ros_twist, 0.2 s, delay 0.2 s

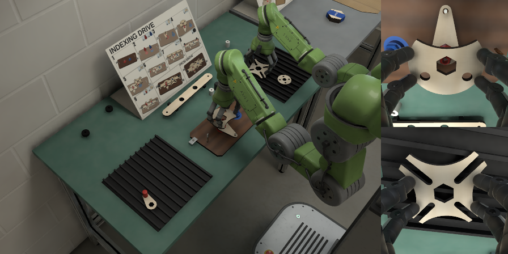R 573 -256 29, 0 0 -100, -98 -17 0, 64, tips 18 -40 147, 18 40 147, -18 40 147, -18 -40 147. L 490 97 79, 1 -1 -100, 2 100 -1, 69, tips 19 43 147, 18 -42 147, -18 -42 147, -18 47 147. Base. Camera -14 846 1114, 42 -47 -78, -75 -66 0

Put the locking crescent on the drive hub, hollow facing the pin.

right_twist: {linear: {x: 0.000, y: 0.000, z: 0.000}, angular: {x: 0.00, y: 0.00, z: 0.00}}
right_gripper: {position: 0.049}
right_thumb: {thumb_x: 0.000, thumb_y: 0.000, thumb_z: 0.000}
right_index: {index_x: 0.000, index_y: 0.000, index_z: 0.000}
right_middle: {middle_x: 0.000, middle_y: 0.000, middle_z: 0.000}
right_ring: {ring_x: 0.000, ring_y: 0.000, ring_z: 0.000}
left_twist: {linear: {x: -0.001, y: -0.002, z: -0.019}, angular: {x: 0.00, y: 0.00, z: 0.00}}
left_gripper: {position: 0.055}
left_thumb: {thumb_x: 0.000, thumb_y: 0.000, thumb_z: 0.000}
left_index: {index_x: 0.000, index_y: 0.000, index_z: 0.000}
left_middle: {middle_x: 0.000, middle_y: 0.000, middle_z: 0.000}
left_ring: {ring_x: 0.000, ring_y: 0.000, ring_z: 0.000}
cmd_vel: {linear: {x: 0.000, y: 0.000}, angular: {z: 0.00}}
